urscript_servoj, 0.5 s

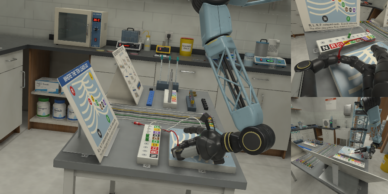R joints 2 98 27 104 45 -101 78, 608 36 856, 65 -65 -40, -66 -74 13, 3, tips 0 -15 159, 30 95 176, 0 11 162, -30 108 170. Torso joints 828. Camera 908 1138 1298, -15 -96 -24, -99 13 9
servoj([0.0285, 1.7105, 0.4681, 1.8195, 0.7893, -1.7661, 1.3639])
rq_move(250)
set_thumb([0.000, -0.015, 0.159])
set_index([0.030, 0.095, 0.176])
set_middle([0.000, 0.011, 0.162])
set_ring([-0.030, 0.108, 0.170])
set_torso([0.828])

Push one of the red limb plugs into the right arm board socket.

servoj([0.0327, 1.7098, 0.4662, 1.8109, 0.7873, -1.7469, 1.3536])
rq_move(255)
set_thumb([0.000, 0.001, 0.147])
set_middle([0.000, -0.017, 0.141])
set_ring([-0.030, 0.109, 0.170])
